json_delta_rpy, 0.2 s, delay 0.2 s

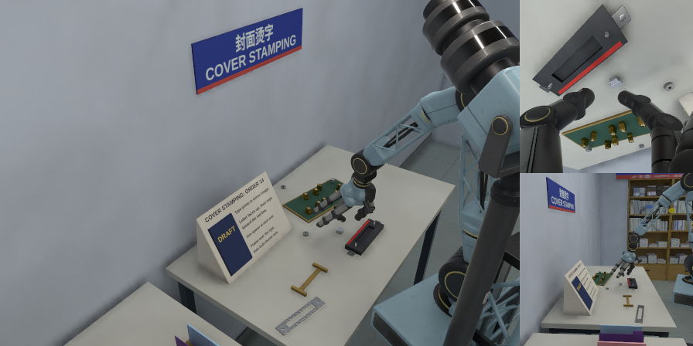R 524 23 97, 23 -5 -97, 34 94 3, 33, tips 0 -29 176, 30 124 157, 0 27 178, -30 124 157. Base. Camera -398 897 1067, 74 -41 -53, -49 -87 -2

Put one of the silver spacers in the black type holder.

{"arm": {"position": {"x": 4.1, "y": 1.7, "z": -6.2}, "rotation": {"roll": -0.4, "pitch": -2.2, "yaw": 5.6}}}
